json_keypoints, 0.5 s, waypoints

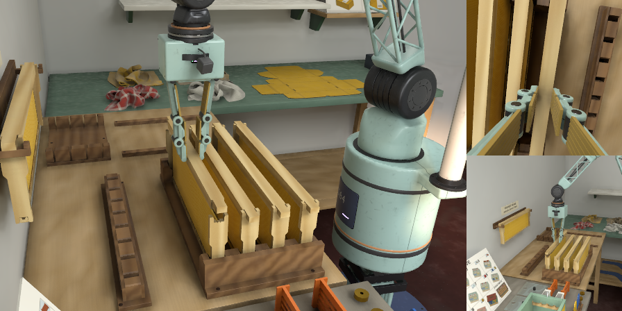R 620 172 200, 0 0 -100, 99 10 0, 24. Base. Camera 743 1097 621, -21 -88 -42, -98 21 4
{"arm": {"points": [620.3, 172.5, 319.8, 598.3, 170.2, 199.8, 642.0, 174.6, 199.8]}, "base": [0.0, 0.0, 0.000]}

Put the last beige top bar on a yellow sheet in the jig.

{"arm": {"points": [620.1, 172.8, 296.0, 609.8, 171.6, 176.0, 630.0, 173.6, 176.0]}}
